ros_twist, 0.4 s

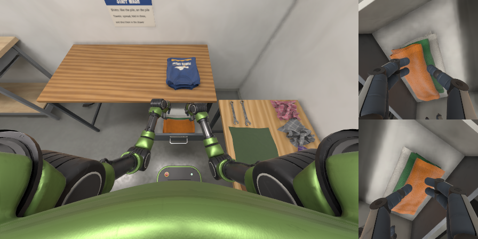R 553 -83 816, 3 -1 -100, -82 -57 -2, 25, tips 0 -21 144, 12 21 146, -12 21 146. L 575 100 802, -6 0 -100, 88 -47 -5, 35, tips 0 26 146, 12 -26 147, -12 -25 147. Base. Head 0 63. Camera 97 0 1663, 45 0 -89, 0 -100 0

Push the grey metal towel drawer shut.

right_twist: {linear: {x: -0.095, y: 0.021, z: 0.029}, angular: {x: -0.03, y: -0.21, z: 0.34}}
right_gripper: {position: 0.020}
right_thumb: {thumb_x: 0.000, thumb_y: -0.004, thumb_z: 0.004}
right_index: {index_x: 0.000, index_y: 0.000, index_z: 0.002}
right_middle: {middle_x: 0.000, middle_y: 0.000, middle_z: 0.002}
left_twist: {linear: {x: -0.044, y: 0.044, z: 0.082}, angular: {x: -0.01, y: -0.08, z: -0.09}}
left_gripper: {position: 0.037}
left_thumb: {thumb_x: 0.000, thumb_y: 0.002, thumb_z: 0.000}
left_index: {index_x: 0.000, index_y: -0.004, index_z: 0.000}
left_middle: {middle_x: 0.000, middle_y: -0.004, middle_z: 0.000}
cmd_vel: {linear: {x: 0.000, y: 0.000}, angular: {z: 0.000}}
head: {pan: 0.00, tilt: 0.00}
